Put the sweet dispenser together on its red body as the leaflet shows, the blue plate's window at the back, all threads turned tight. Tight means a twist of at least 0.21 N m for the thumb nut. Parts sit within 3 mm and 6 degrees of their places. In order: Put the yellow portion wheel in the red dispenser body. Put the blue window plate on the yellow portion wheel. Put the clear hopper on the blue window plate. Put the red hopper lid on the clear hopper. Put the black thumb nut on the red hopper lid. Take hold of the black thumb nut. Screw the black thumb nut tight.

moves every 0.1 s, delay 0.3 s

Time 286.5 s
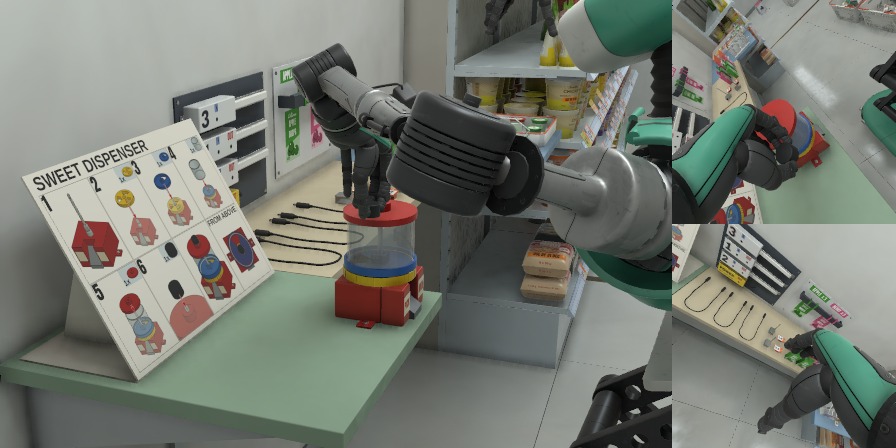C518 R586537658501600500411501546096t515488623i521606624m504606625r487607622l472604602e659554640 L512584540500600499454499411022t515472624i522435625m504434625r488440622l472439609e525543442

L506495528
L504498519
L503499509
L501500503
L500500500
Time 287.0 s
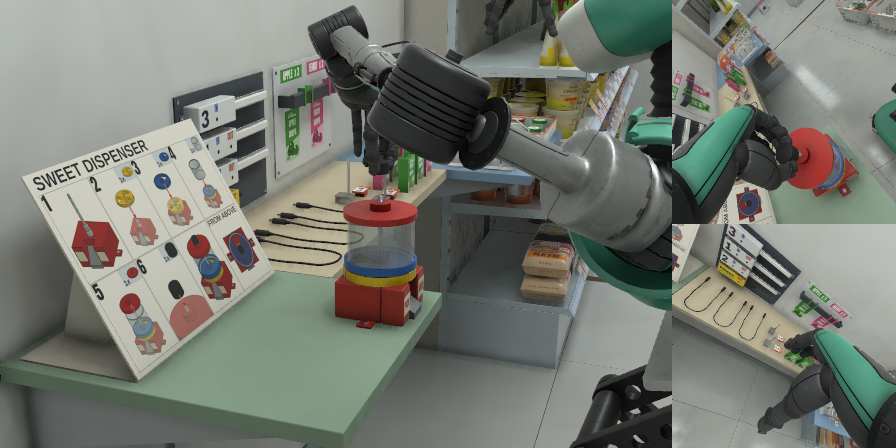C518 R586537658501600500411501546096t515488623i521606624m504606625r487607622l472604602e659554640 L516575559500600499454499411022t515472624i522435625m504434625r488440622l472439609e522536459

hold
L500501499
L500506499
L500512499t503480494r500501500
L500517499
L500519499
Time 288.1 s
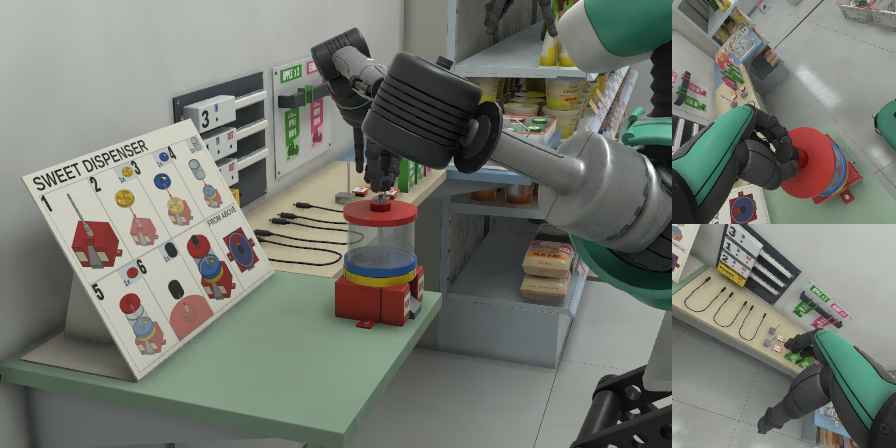C518 R586537658501600500411501546096t515488623i521606624m504606625r487607622l472604602e659554640 L517583561500600499454499411022t516472624i522435625m504434625r488441622l472439609e521538460

hold
hold
hold
L500500499500511500500
L499501499500523500500
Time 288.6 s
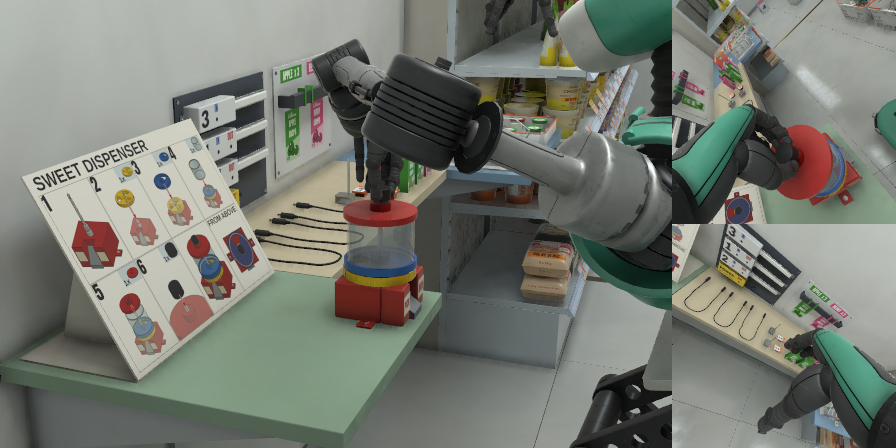C518 R586537658501600500411501546096t515488623i521606624m504606625r487607622l472604602e659554640 L517586561500600499454500411022t516472624i522436625m504434625r488441622l472439609e521538460

L499501499500539500500t501481494i499512496m501506498
L498501498500551501500
L498501499500558500500
L498501499499559500500t500483494
L497501500499559501500
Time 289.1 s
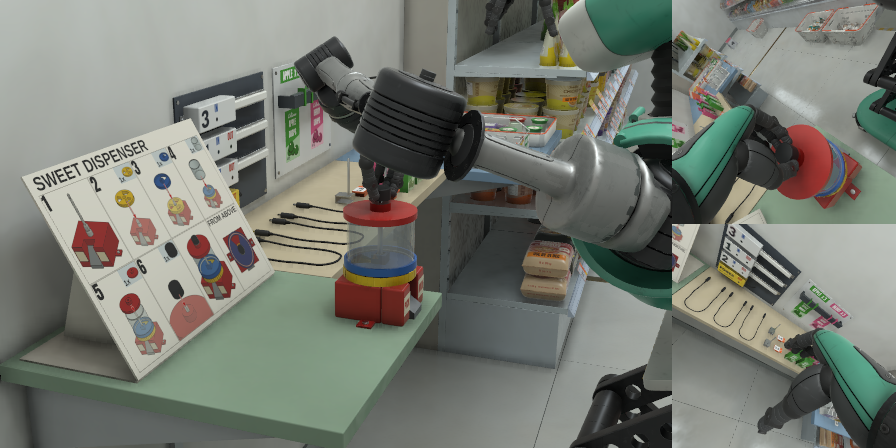C518 R586537658501600500411501546096t515488623i521606624m504606625r487607622l472604602e659554640 L517587561500600500424500435022t517471624i522436625m504434625r488441622l472439609e518542466

L498501500499558501500i499512497e513500554
Re500500500 L499501501499550501500t500483495e521481546
L499501501499542501500e531461540
L499501501500538501500m500506499e541453536
L499501501500542501500e548458537
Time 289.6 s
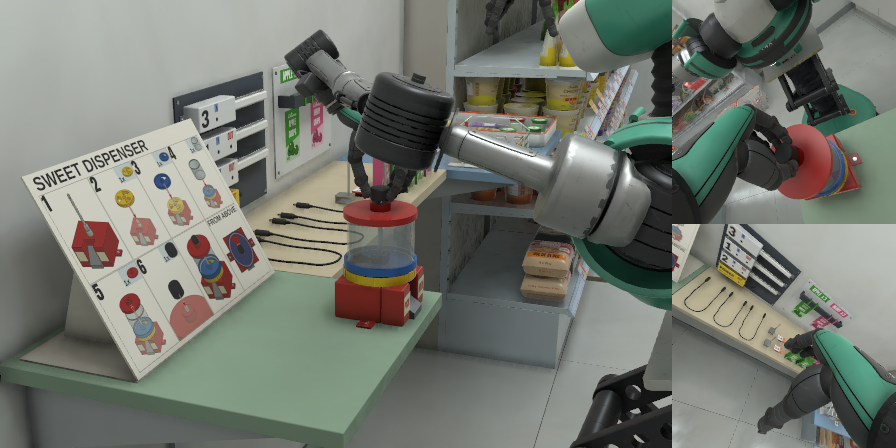C518 R586537658501600500411501546096t515488623i521606624m504606625r487607622l472604602e659554640 L516587561501600500405501532022t516472624i522436625m504434625r488441622l472439609e519547493

L498501502500549501500e541471529
L499501502500554501500e522484512
L499501502500558501500e501493494
L500501502501559501500e490496483
L501501502501559501500
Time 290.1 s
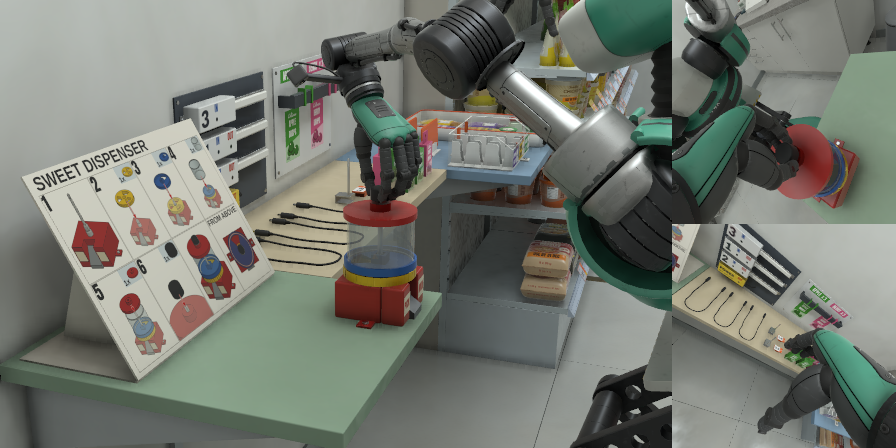C518 R586537658501600500411501546096t515488623i521606624m504606625r487607622l472604602e659554640 L516587562501600500446501584022t516472624i522436626m504434625r488441622l472439609e538529511

L501501502501559501500
L502500502501560501500
L503501502501560500500
L503501501501560500500
L503501501501560500500
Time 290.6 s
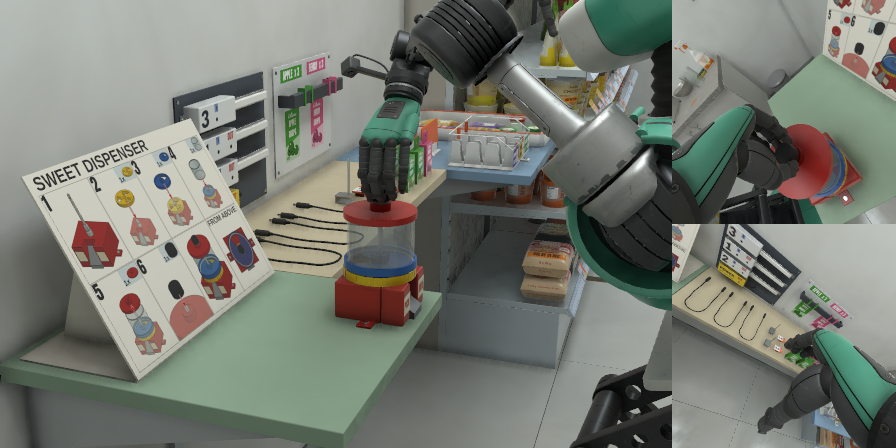C518 R586537658501600500411501546096t515488623i521606624m504606625r487607622l472604602e659554639 L516587562501600499553500585022t516472624i521436626m504435625r488441622l472439609e537524503

L504501500501559500500
L504500499501559500500t499483494
L504501499501560500500
L504501498501560500500e485527446
L503500497500560499500e488530451
